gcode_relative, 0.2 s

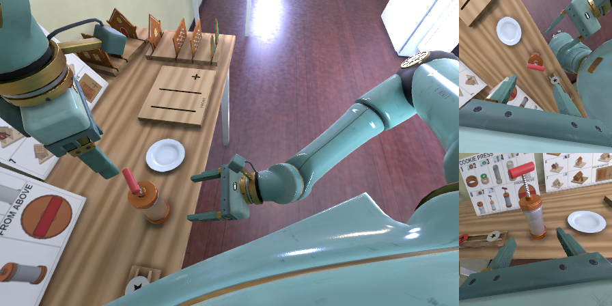R 299 -21 110, 34 86 -38, 93 -36 1, 82. L 339 87 316, 0 0 -100, -98 -18 0, 74. Base. Camera 103 -26 588, 49 -20 -85, -37 -93 0

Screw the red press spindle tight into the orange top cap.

M2
